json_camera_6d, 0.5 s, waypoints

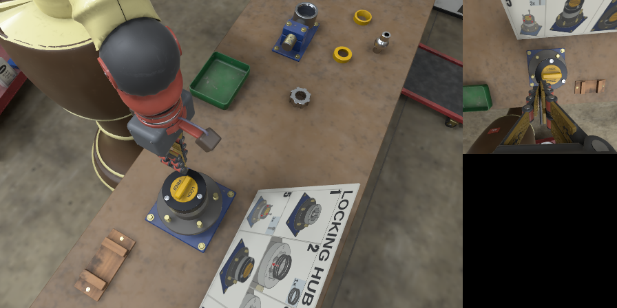R -100 12 581, -1 42 91, -49 79 -37, 4. Camera 726, 1 -40 -91
{"arm": {"position": [-0.100, 0.012, 0.581], "rotation": [0.872, 0.450, -0.193, -0.490, 0.790, -0.370], "gripper": 0.004}}

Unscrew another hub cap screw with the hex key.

{"arm": {"position": [-0.100, 0.014, 0.585], "rotation": [0.890, 0.420, -0.177, -0.455, 0.807, -0.376], "gripper": 0.000}}
